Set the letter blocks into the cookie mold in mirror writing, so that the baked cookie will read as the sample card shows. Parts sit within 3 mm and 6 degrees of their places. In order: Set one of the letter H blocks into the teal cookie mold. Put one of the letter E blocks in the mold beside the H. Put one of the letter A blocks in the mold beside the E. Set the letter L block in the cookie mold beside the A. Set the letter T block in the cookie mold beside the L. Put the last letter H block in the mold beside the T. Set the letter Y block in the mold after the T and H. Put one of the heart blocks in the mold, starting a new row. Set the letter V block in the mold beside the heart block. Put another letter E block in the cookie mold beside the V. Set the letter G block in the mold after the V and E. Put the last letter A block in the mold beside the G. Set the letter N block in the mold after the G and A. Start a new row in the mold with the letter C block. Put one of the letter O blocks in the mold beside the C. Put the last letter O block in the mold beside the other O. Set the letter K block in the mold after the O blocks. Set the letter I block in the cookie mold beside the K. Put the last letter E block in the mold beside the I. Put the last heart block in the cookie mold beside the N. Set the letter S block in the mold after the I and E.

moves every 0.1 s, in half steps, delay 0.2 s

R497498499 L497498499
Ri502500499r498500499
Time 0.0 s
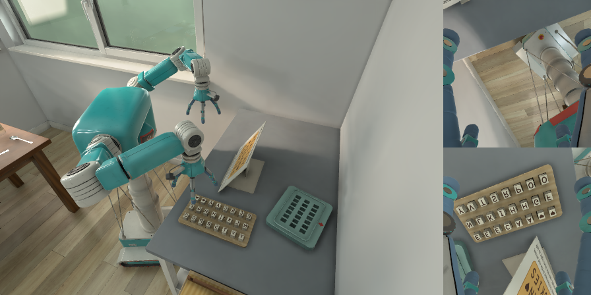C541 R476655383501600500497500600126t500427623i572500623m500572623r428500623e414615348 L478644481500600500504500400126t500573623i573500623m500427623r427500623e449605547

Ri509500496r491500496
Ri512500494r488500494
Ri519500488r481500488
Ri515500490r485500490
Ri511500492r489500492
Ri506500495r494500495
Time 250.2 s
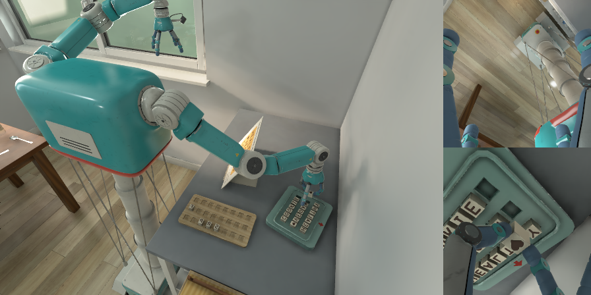C541 R597702411511599491578485439020t500484623i592500611m500517623r407500612e523643393 L439584517500600500592500462126t500573623i573500623m500427623r427500623e370556520

R500516500e497524506 L498516498e500520500
R500502498e499508506
Re499502504
hold
hold
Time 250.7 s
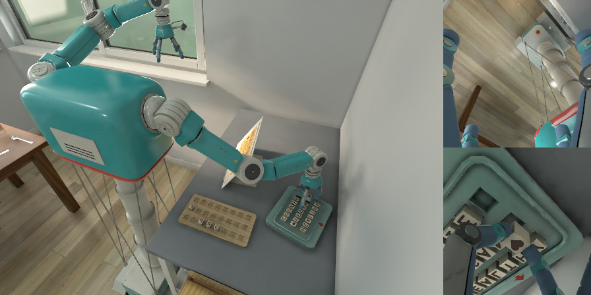C541 R597708411511599490578485439020t500484623i592500611m500517623r407500612e522649395 L439589517500600500592500462126t500573623i573500623m500427623r427500623e370560520

R500510500502500502500
R500520500503500505500
R500514500 L500498498
hold
hold
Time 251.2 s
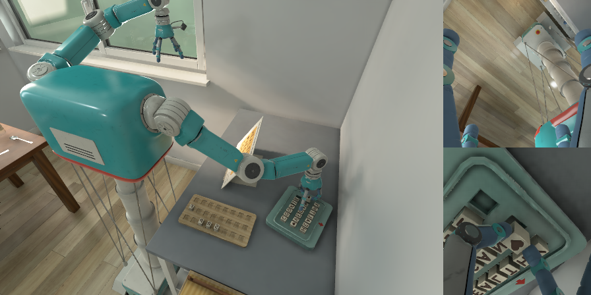C541 R597710412509599492578488439020t500484623i592500611m500517623r407500612e523648396 L439589517500600500592500462126t500573623i573500623m500427623r427500623e370560520

hold
hold
hold
R498498498
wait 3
R496504497
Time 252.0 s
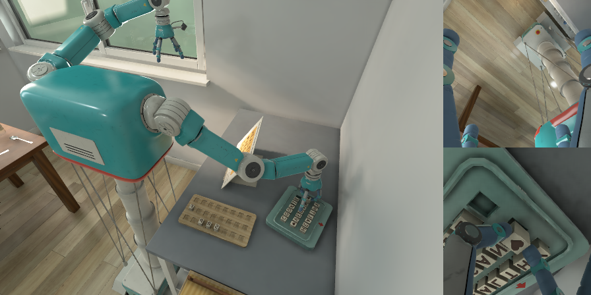C541 R597711412509599492578488439020t500484623i592500611m500517623r407500612e523648396 L439589517500600500592500462126t500573623i573500623m500427623r427500623e370560520

R497508495
R496508497502500502500
R496504501505500505500
R502504498510500512500
R507506495515500518500
R505502495512502514500
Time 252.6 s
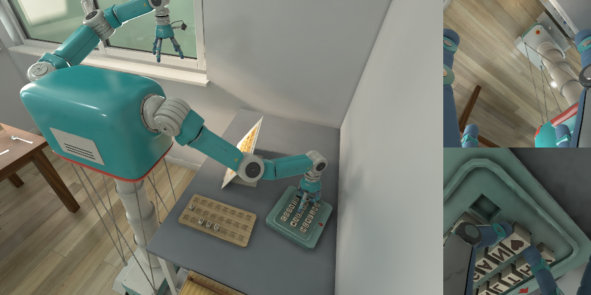C541 R596713412507600493579490439020t500484623i592500611m500517623r407500612e523648397 L439589517500600500592500462126t500573623i573500623m500427623r427500623e370560520

hold
R498498498
hold
Rr499500499
Rt500501500m500499500
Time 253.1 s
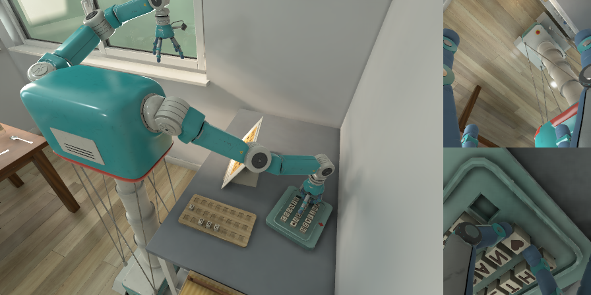C541 R597714411498600501578502438020t500484623i592500611m500517623r407500612e529640401 L439589517500600500592500462126t500573623i573500623m500427623r427500623e370560520

Rt500499500m500501500r499500500
Rt500498500m500502500r499500499
Rt500496500m500503500
Rt500497500m500503500
Ri502500499m500502500r498500498
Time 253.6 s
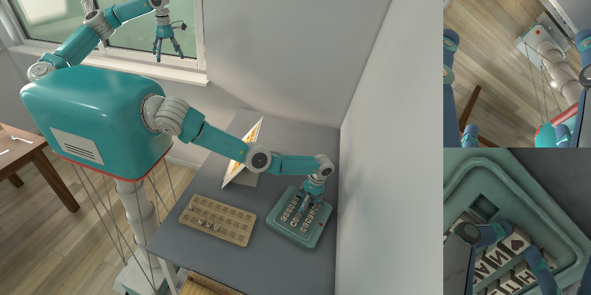C541 R597714411498600501578502438022t500483623i592500611m500518623r408500612e529640401 L439589517500600500592500462126t500573623i573500623m500427623r427500623e370560520

Rt500499500
R500496498
R500482498r499500500
R498466500500498500500m500502501r499500500
R490462499500484500500i501500499m500501500r499500499
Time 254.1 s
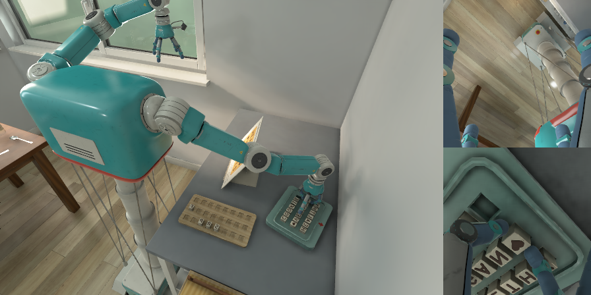C541 R597714411498600501578502438027t500480623i595500610m500520623r406500610e529640401 L439589517500600500592500462126t500573623i573500623m500427623r427500623e370560520

R479466493500470500500r499500499
R462474486502464500500
R444484482502462502500i501500499r497500497
R427490477502462502500
R417494473502462500500
